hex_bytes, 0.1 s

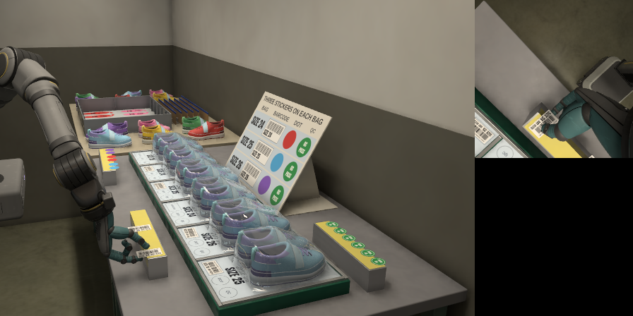R -192 478 870, 82 49 30, -46 87 -18, 7, tips 12 26 105, 13 54 105, 5 36 62. Base. Camera 505, 0 30 95, 100 -1 0

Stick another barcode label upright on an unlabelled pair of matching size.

8078017F6800800800FFE8018298018017E9801800800800800800800
